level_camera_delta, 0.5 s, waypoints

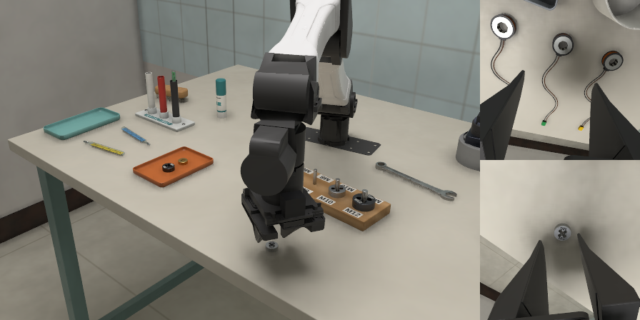R 39 460 666, 0 100 0, 96 0 29, 38. L 516 376 463, 3 100 -1, 83 -3 -56, 75. Camera 491, -1 45 89, 100 2 0

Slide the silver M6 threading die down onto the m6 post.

R503519504500501500500 L500500500
